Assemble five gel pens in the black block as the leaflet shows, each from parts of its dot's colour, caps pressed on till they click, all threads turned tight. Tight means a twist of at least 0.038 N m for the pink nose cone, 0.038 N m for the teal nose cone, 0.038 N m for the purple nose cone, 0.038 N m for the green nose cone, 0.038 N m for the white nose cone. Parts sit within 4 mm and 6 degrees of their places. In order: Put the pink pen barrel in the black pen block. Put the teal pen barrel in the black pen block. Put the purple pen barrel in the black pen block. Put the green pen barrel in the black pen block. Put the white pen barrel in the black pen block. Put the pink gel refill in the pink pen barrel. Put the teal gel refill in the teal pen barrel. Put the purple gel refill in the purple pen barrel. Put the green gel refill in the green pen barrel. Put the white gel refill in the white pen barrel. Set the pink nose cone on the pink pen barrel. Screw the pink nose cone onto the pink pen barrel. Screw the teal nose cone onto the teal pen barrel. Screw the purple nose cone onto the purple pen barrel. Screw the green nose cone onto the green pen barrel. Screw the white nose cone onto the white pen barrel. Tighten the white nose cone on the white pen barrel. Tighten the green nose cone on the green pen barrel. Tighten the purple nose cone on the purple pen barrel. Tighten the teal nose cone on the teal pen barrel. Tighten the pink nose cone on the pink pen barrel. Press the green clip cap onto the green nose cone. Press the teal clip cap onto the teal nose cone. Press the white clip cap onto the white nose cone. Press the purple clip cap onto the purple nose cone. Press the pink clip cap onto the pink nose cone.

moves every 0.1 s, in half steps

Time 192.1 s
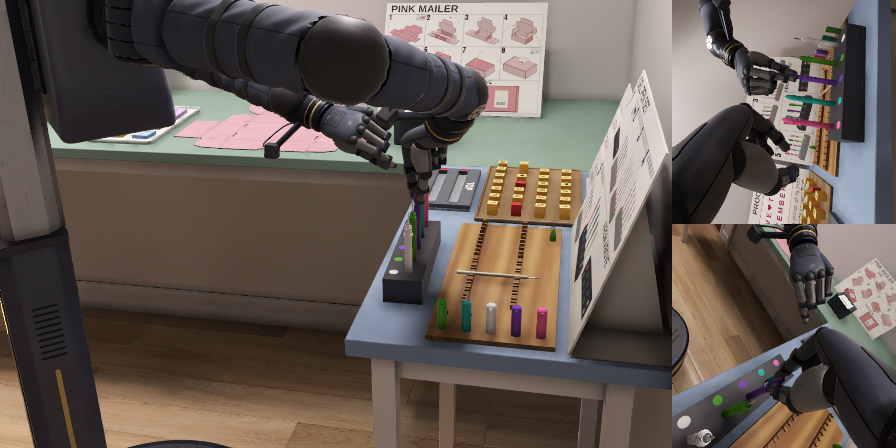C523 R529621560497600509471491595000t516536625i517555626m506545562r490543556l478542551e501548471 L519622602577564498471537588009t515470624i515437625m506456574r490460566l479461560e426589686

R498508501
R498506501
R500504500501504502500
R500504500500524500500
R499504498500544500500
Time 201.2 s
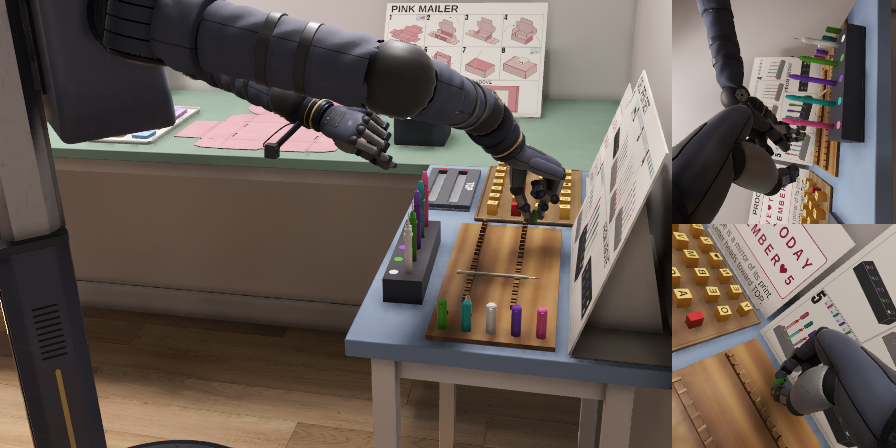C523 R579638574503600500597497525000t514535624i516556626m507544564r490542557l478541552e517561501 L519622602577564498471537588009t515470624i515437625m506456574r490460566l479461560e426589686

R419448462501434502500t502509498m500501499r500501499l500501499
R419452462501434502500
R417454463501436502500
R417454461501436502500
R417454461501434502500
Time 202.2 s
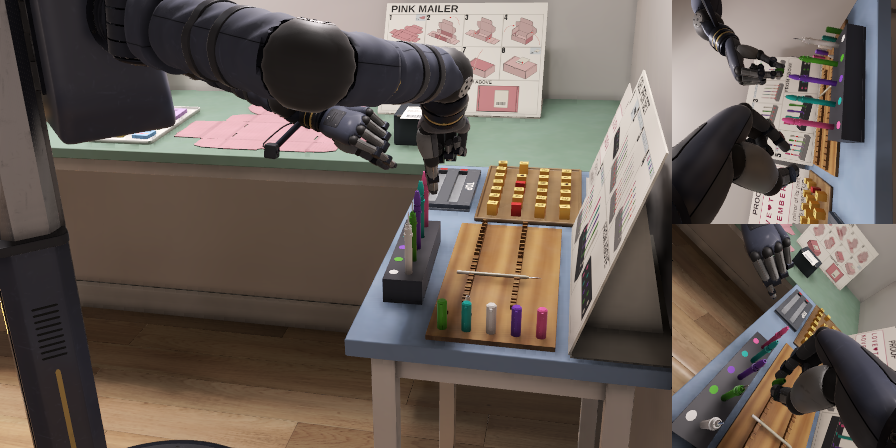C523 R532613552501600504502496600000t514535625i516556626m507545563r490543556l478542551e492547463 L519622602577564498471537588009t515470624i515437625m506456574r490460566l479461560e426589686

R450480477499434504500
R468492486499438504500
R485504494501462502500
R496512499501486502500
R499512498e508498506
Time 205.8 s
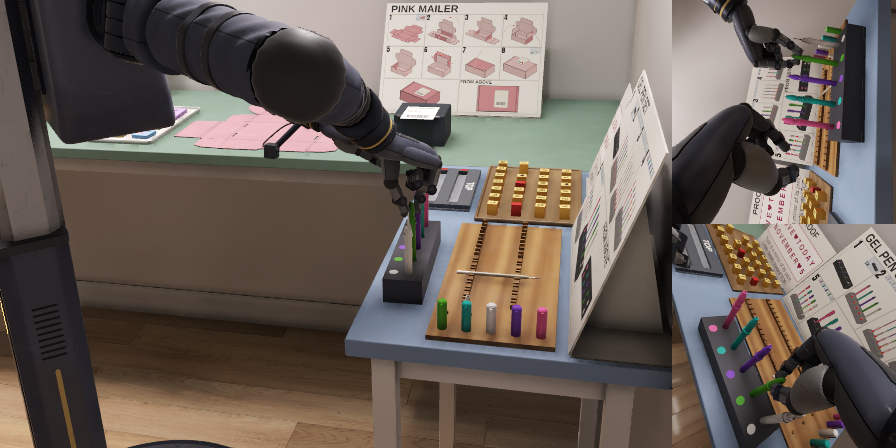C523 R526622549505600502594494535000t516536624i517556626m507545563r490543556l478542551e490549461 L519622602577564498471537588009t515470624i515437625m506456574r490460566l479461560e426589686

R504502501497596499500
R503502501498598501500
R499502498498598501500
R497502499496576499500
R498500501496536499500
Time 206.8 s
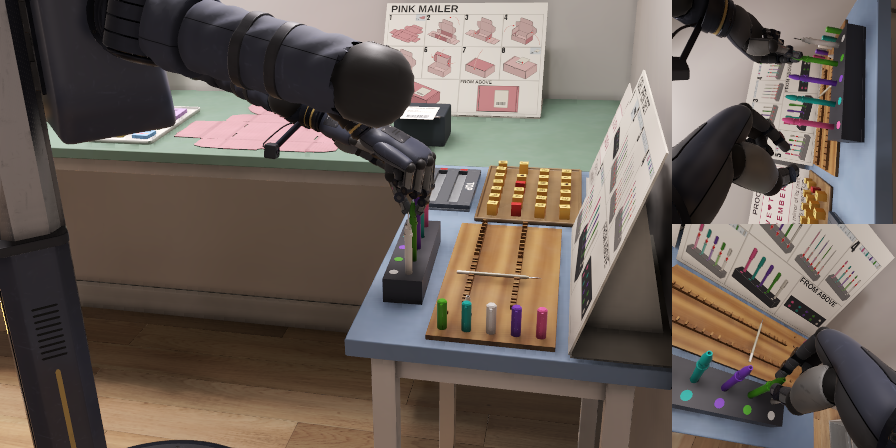C523 R526622549506600497590494457000t516536624i517556626m507545563r490543556l478542551e509558483 L519622602577564498471537588009t515470624i515437625m506456574r490460566l479461560e426589686

Rt500503499i500497499
Rt500499500i500501500
Rt500498500i500502500
Rt500497500i500503500
Rt501496500i500504500
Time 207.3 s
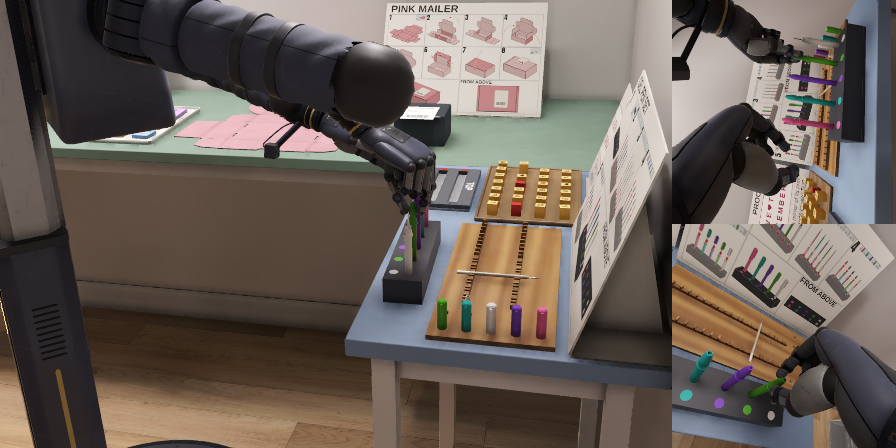C523 R526622549506600497590494457004t515533624i516559626m507545563r490543556l478542551e509558483 L519622602577564498471537588009t515470624i515437625m506456574r490460566l479461560e426589686

Rt500495500i499506500m500499505r500500503l500498504
Rt500498500m500499504r500499504l500499503
R500500500m500499508r500498507l501498506
Rm499500504r500499504
R500498500m499501504r499500504l500500503
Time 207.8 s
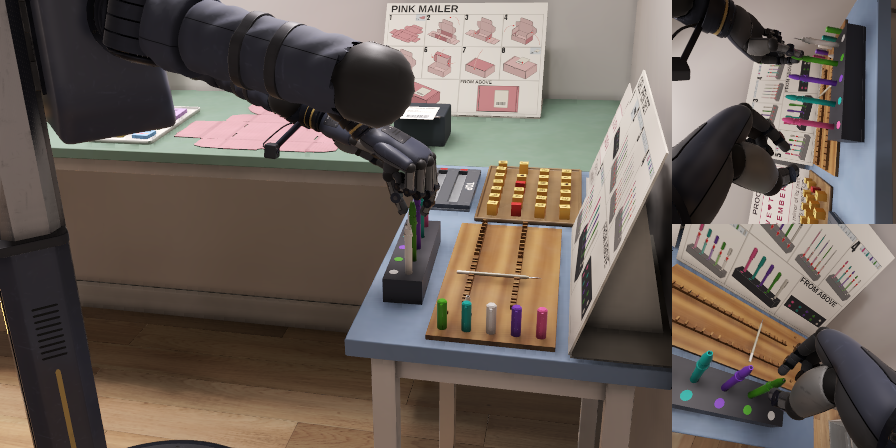C523 R526622549506600497590494457009t515530624i515564626m506544570r490541563l479539557e509558483 L519622602577564498471537588009t515470624i515437625m506456574r490460566l479461560e426589686

R500488500501496502500m500500502r500500502l500500502e499488496
R501474497501492502500m500500502r500500502l500500502e495478487
R508460487501488502500m500500502r500500502
R518458473500488500500m500500502r500500502
R528486452500490500500m500500502r500499501
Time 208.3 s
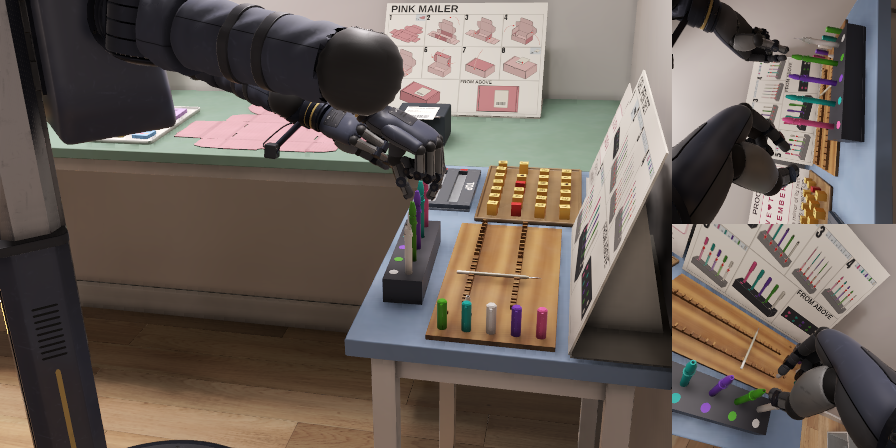C523 R529614545505600498594495465009t515530624i515564626m506544573r490541566l478539559e505553477 L519622602577564498471537588009t515470624i515437625m506456574r490460566l479461560e427589686

R538520438501490502500
R540542438501488502500
R537554443502488499500
R535562448502488499500
R530566452500488500500
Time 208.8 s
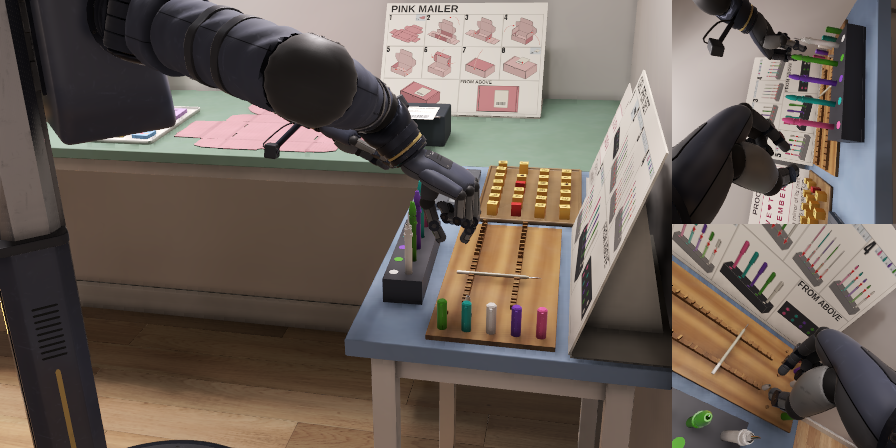C523 R539627529504600499597496476009t515530624i515564626m506544574r490540566l478539559e493551463 L519622602577564498471537588009t515470624i515437625m506456574r490460566l479461560e427589686

R524566458500490500500
R520560467500490500500
R514544478501488502500
R509528489503490501500
R502520495502494499500
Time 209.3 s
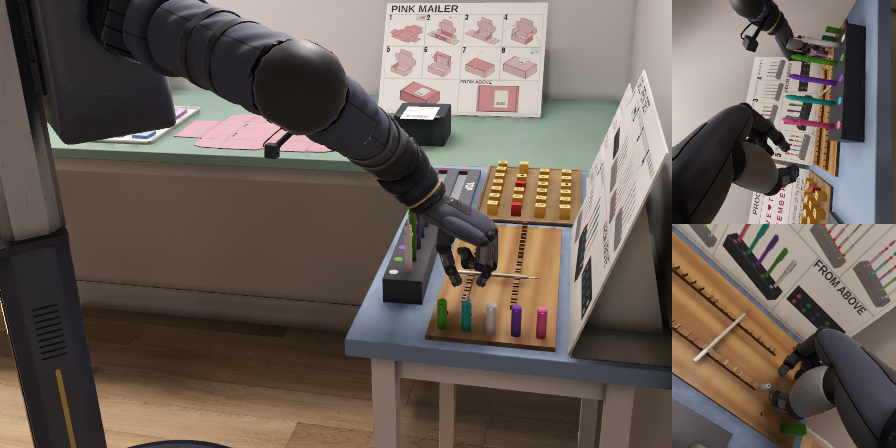C523 R543640522502600500599498485009t515530624i515564626m506544574r490540566l478539559e490552461 L519622602577564498471537588009t515470624i515437625m506456574r490460566l479461560e427589686

R500516500
R498512501
R500510500
R500506500
hold
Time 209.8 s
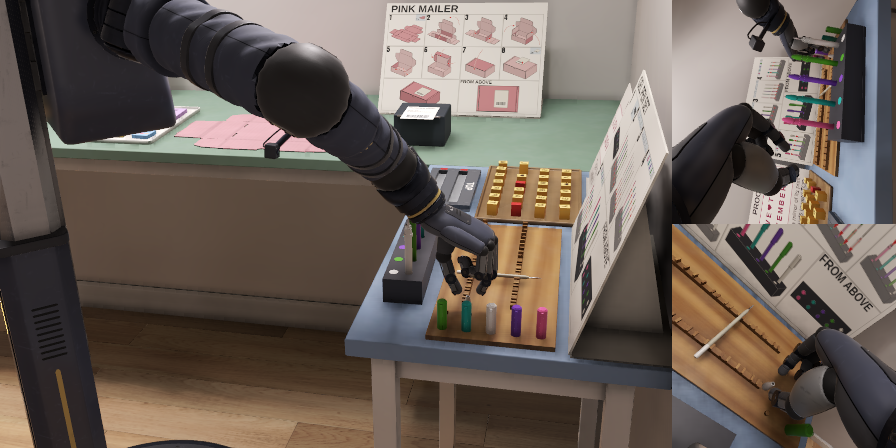C523 R543643522503600500599497486009t515530624i515564626m506544574r490540566l478539559e490553462 L519622602577564498471537588009t515470624i515437625m506456574r490460566l479461560e427589686

hold
R501508502
R499518504
R499522503e512504511
R498522501e512502511
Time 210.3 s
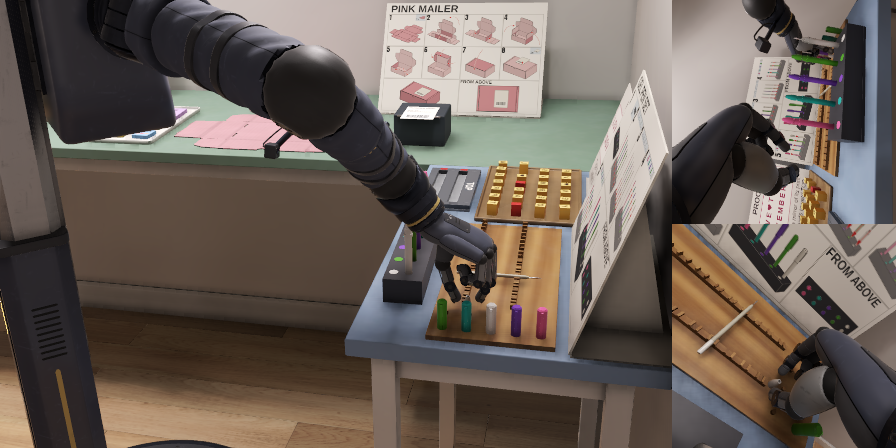C523 R543647523503600500599497485009t515530624i515564626m506544574r490540566l478539559e492554463 L519622602576564498471537588009t515470624i515437625m506456574r490460566l479461560e426589686

R500516500
R499510498
R500504500
R500502500498500501500
hold
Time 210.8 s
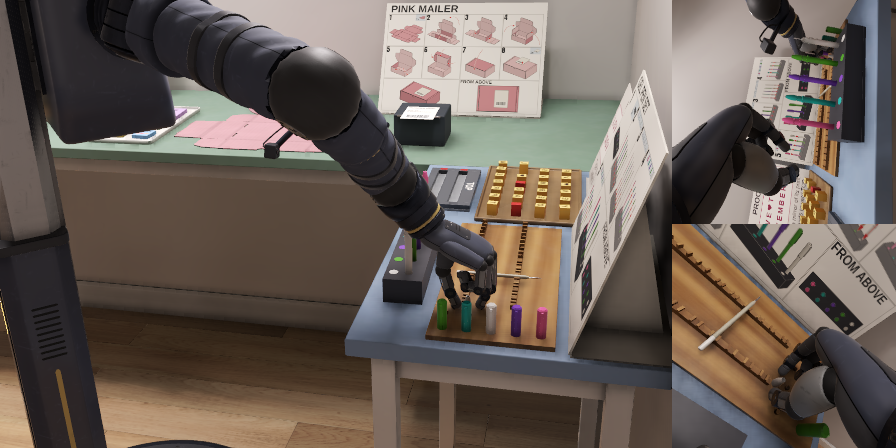C523 R543649523503600499599497486009t515530624i515564626m506544574r490540566l478539559e493555465 L519622602577564498471537588009t515470624i515437625m506456574r490460566l479461560e426589686

Rt499504500i500495500
Rt500505500i501494500
Ri501494500
Rt500504500i501494500
Rt500504500i500494500
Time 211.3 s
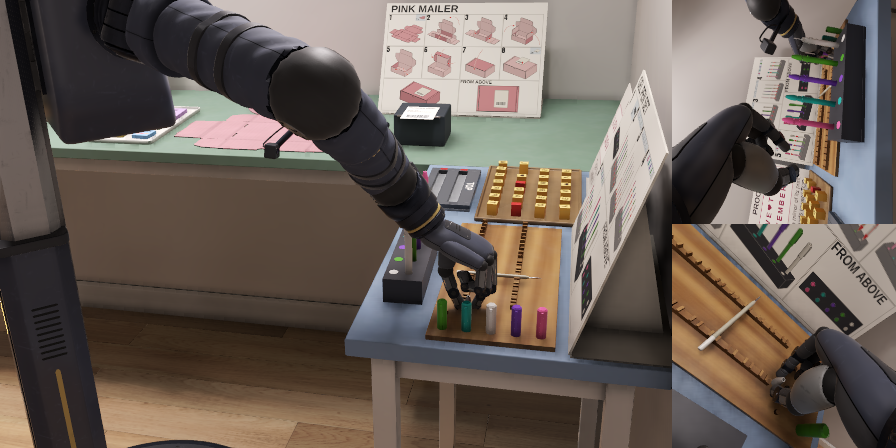C523 R543649523503600499599497485001t515535625i516558626m506544574r490540566l478539559e493555465 L519622602577564498471537588009t515470624i515437625m506456574r490460566l479461560e426589686

Rt500502499i500496498
Rt501506498i501493497m500500498r500500498l501500499
Rt501509497i502492496m500500497r500500497l501500497
Rm500500497
Rt501510497m500500497r500500497
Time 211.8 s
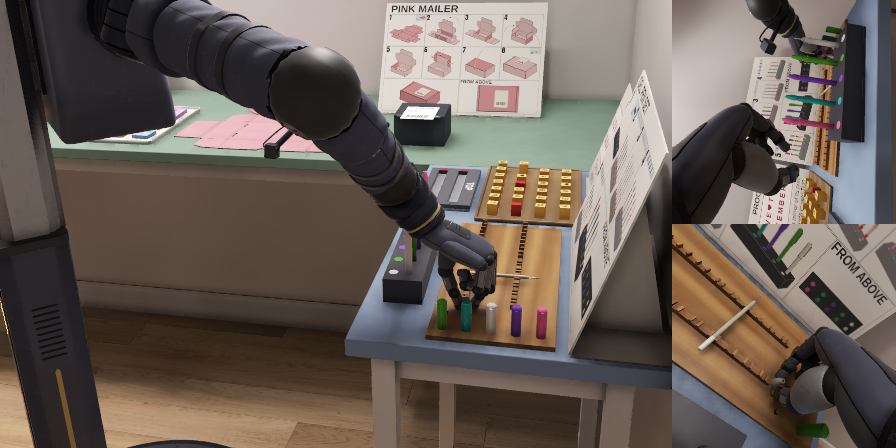C523 R543649523503600499599497485000t515535624i517556625m506544571r490540563l479539556e493555465 L519622602577564498471537588009t515470624i515437625m506456574r490460566l479461560e426589686

Rm500500497r500500497l500500498
Rm500500497l501501498
Rt502508498m500500497r500500497l501501498
R500498500500494500500i500492498m500500497l500501498
R500492500500462500500m500500497r500501497l500500498
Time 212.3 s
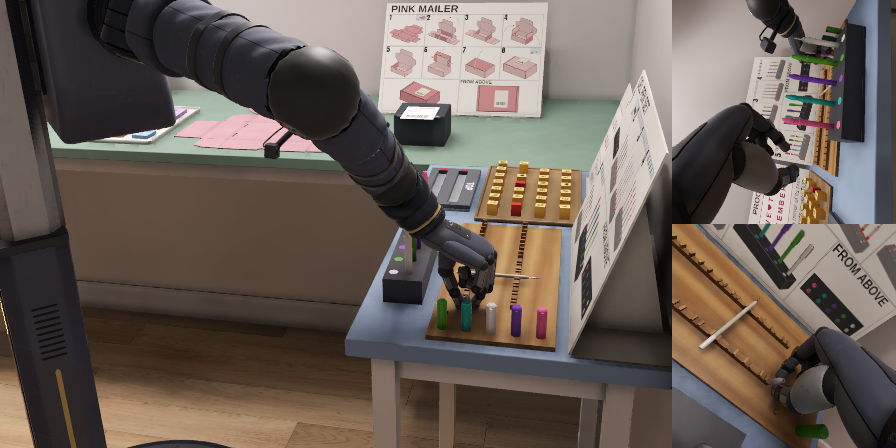C523 R543649523502600499600498491000t515536624i516556625m506544567r490540559l479540553e493555464 L519622602577564498471537588009t515470624i515437625m506456574r490460566l479461560e426589686

R500484500500430500500
R497476499502426499500m500500497l500501498
R497470499502434499500
R498470501500440500500t502509497m500501498r499501499
R499472503500448500500
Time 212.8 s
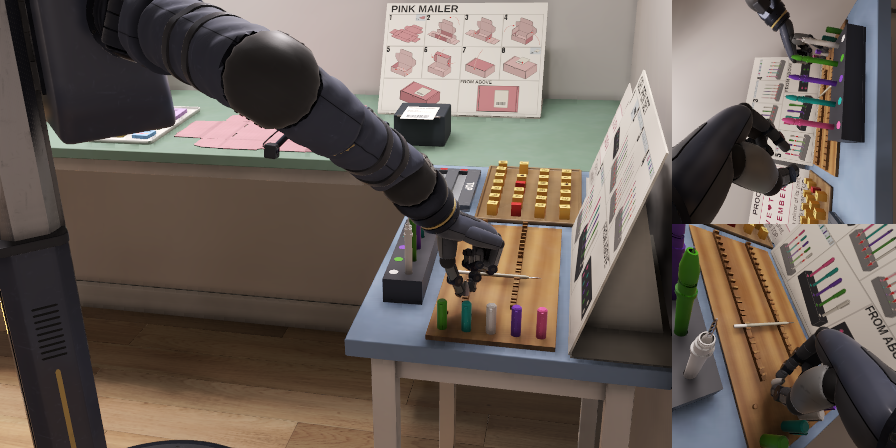C523 R543642523502600500586498552000t515536624i516556626m507545563r490541557l478541551e483549457 L519622602577564498471537588009t515470624i515437625m506456574r490460566l479461560e426589686

R499474503502458499500
R499476503502462499500r500501499
R496478501500462500500
R495478504500462500500
R494476506500460500500
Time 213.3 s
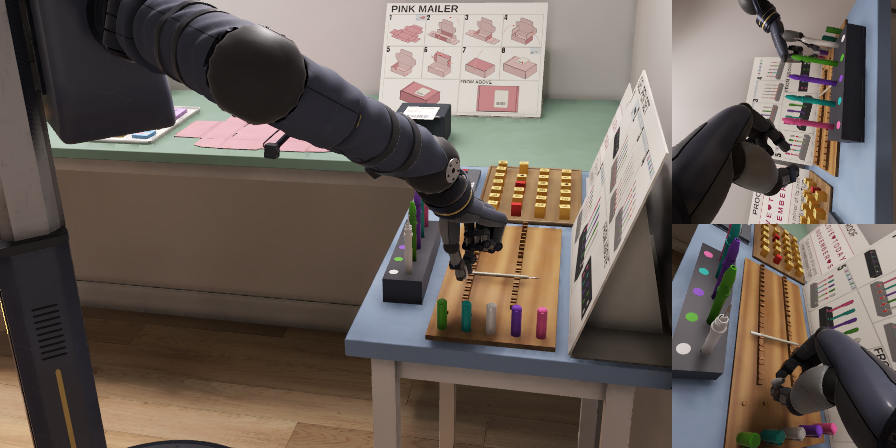C523 R542635524502600502562497579000t515536624i516556626m507545563r490542556l478541551e480547454 L519622602577564498471537588009t515470624i515437625m506456574r490460566l479461560e426589686

R492476507500456500500
R490476508501456502500
R490474508501450502500
R484466514500432500500
R477458521502418499500
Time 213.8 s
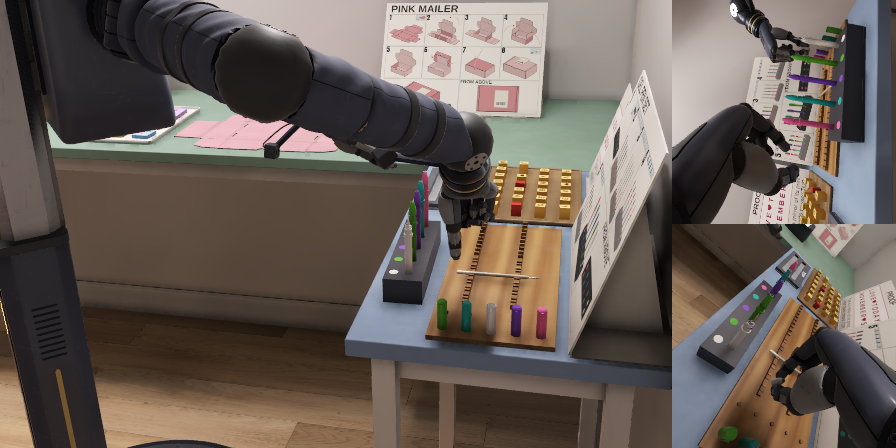C523 R539629526501600502521498598000t515536624i516556626m507545563r490542556l478541551e482547455 L519622602577564498471537588009t515470624i515437625m506456574r490460566l479461560e426589686

R474458522503412501500
R472460522501410502500
R471462525499410503500e555500538
R471464525498410501500e557494544
R469464526500410500500
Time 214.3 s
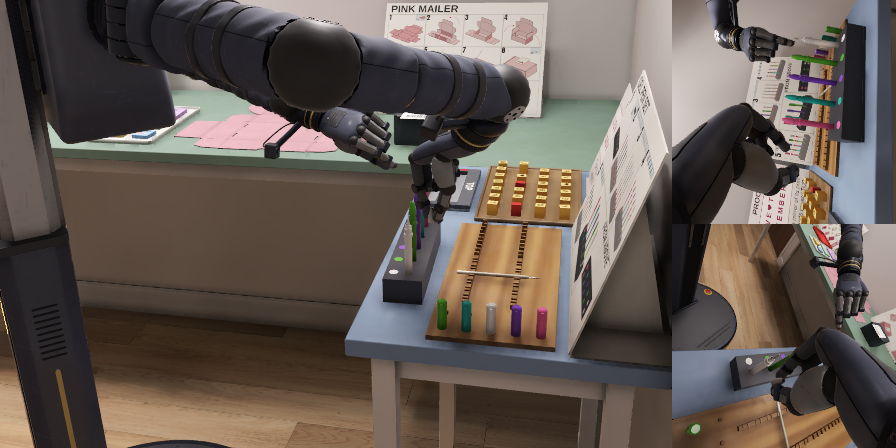C523 R531617532499600503441496581000t515536624i516556626m507545563r490542556l478541551e494547464 L519622602577564498471537588009t515470624i515437625m506456574r490460566l479461560e426589686

R466470524499410503500
R468474524498410501500
R474480522498410501500
R481490517496410501500e547492558
R487500511498422501500
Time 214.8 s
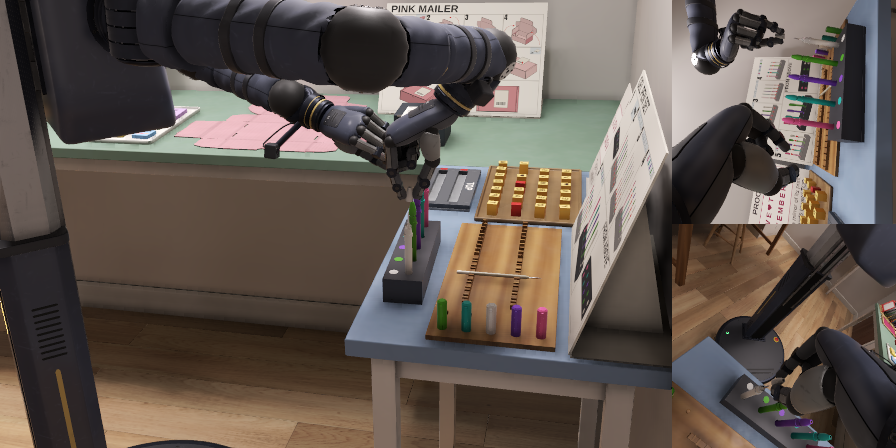C523 R523611538496600501400496501000t515536624i516556626m507545563r490542556l478541551e507547478 L519622602577564498471537588009t515470624i515437625m506456574r490460566l479461560e426589686

R494508506498456501500
R498514501
R499514498
R499510498
hold
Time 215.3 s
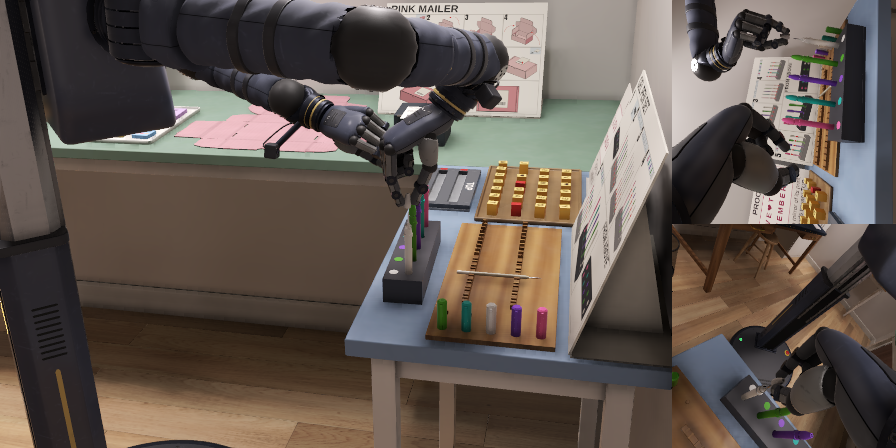C523 R523614539496600499401496489000t515536624i516556626m507545563r490542556l478541551e510548482 L519622602577564498471537588009t515470624i515437625m506456574r490460566l479461560e427589686

hold
hold
R500500500
R500500500499500498500t502511497i502489496r500501500
R500502500501500496500t502512496i502488495
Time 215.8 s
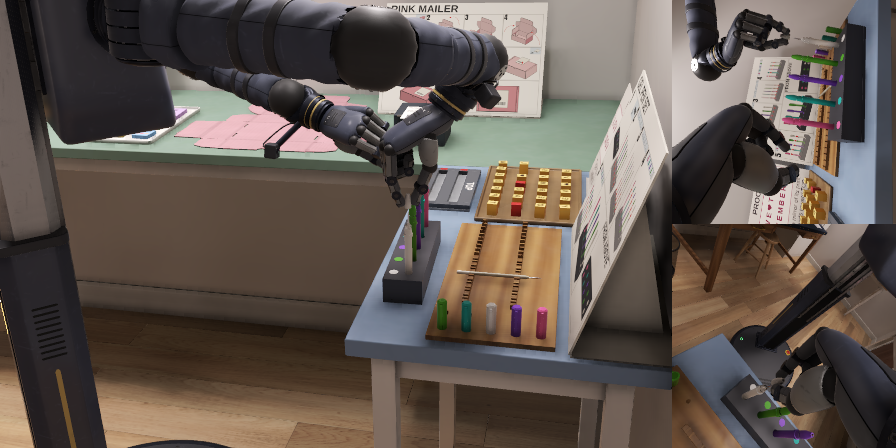C523 R523614539497600499401497489000t515536624i516556626m507545563r490543556l478541551e510548482 L519622602577564498471537588009t515470624i515437625m506456574r490460566l479461560e427589686

R501506497502500493500
R499510498t502513496i502488496
R500516500
R500522500
R500524500
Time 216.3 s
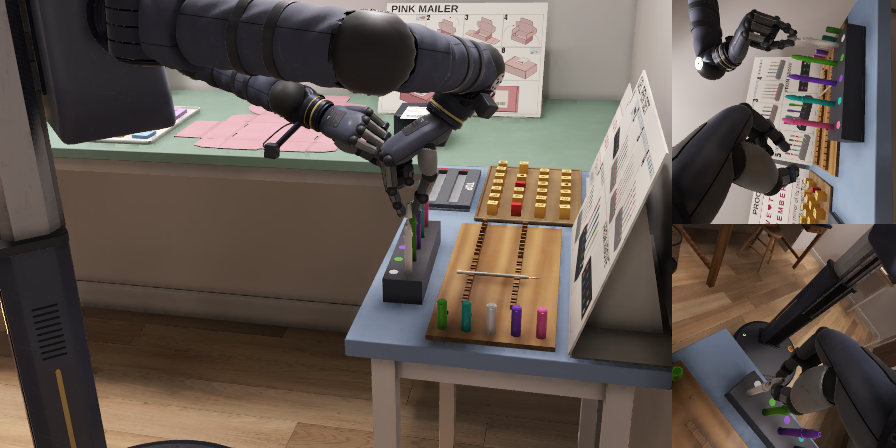C523 R523618538499600500401499489000t515536624i516556626m507545563r490543556l478541551e509549482 L519622602577564498471537588009t515470624i515437625m506456574r490460566l479461560e427589686

R500520500
R498514501
R498510501
R500506500
R500506500
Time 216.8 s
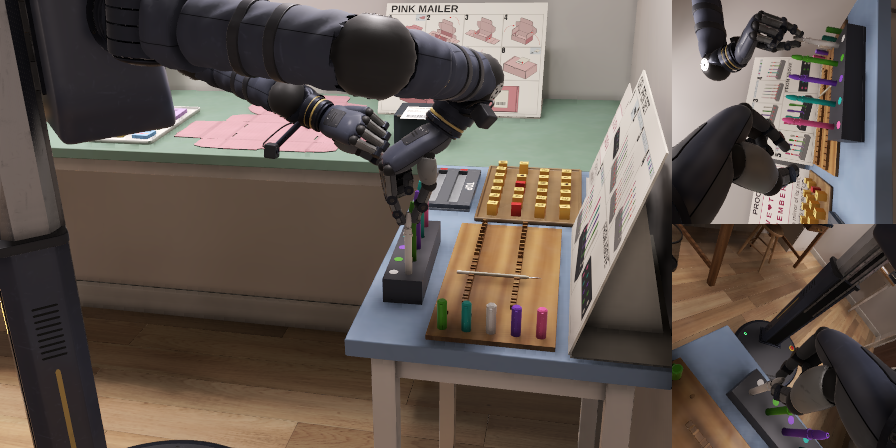C523 R523621538499600500401499489000t515536624i516556626m507545563r490543556l478541551e509550482 L519622602577564498471537588009t515470624i515437625m506456574r490460566l479461560e427589686

R500506500499506498500
R502504499499528498500
R502502499500550500500
R500502500502568499500e472496461
R500502500502580499500
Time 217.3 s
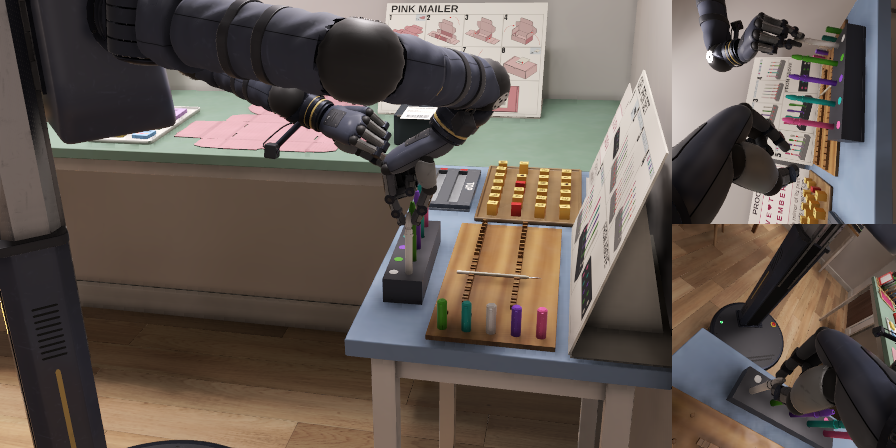C523 R523622539500600500405500530000t515536624i516556626m507545563r490543556l478541551e506550477 L519622602577564498471537588009t515470624i515437625m506456574r490460566l479461560e426589686

R501502497501590502500
R501502497501596502500
R502502499502598499500
R499502498502598499500
R501502497500598500500
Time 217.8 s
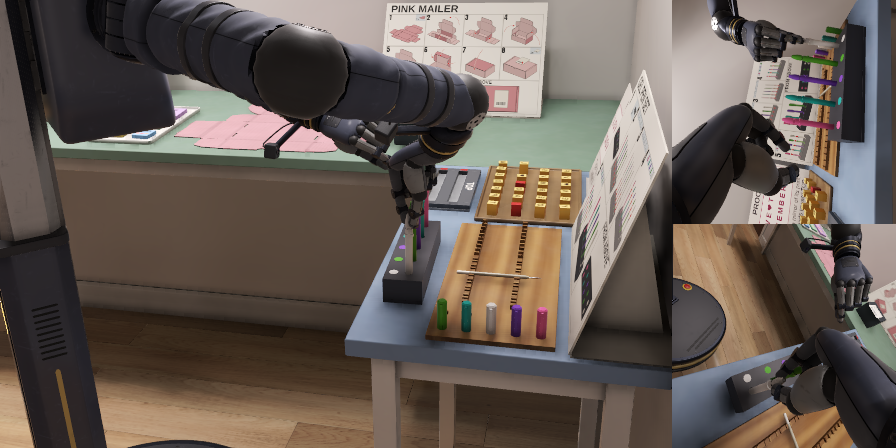C523 R523622539500600500456500590000t515536624i516556626m507545563r490543556l478541551e490548461 L519622602577564498471537588009t515470624i515437625m506456574r490460566l479461560e426589686

R501502497500594500500
R500500500502584499500
R499502498502576499500
R501502497500570500500
R499502498500564500500
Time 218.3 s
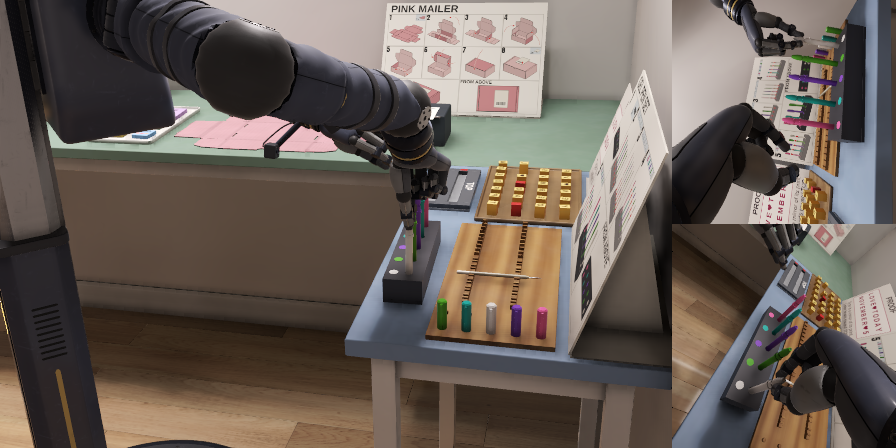C523 R524622538500600500537500593000t515536624i516556626m507545563r490543556l478541551e477545453 L519622602577564498471537588009t515470624i515437625m506456574r490460566l479461560e426589686

R500502500502560499500
R500502500502550499500t504513496i502487495e488502496
R500500500500528500500
R500500500500510500500
hold
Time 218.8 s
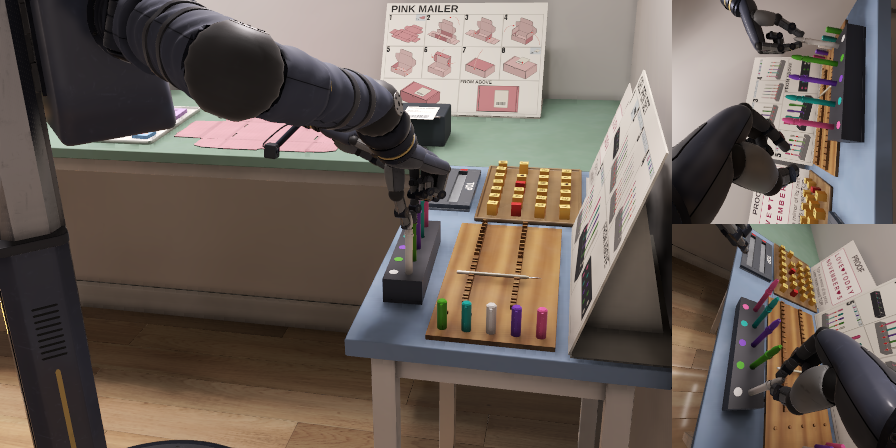C523 R524622538500600501562499578000t516536624i516556626m507545563r490543556l478541551e475545452 L519622602577564498471537588009t515470624i515437625m506456574r490460566l479461560e427589687

hold
hold
Rt501508497i501492497
Rt500502499i500498499
Rt500499500i500501500
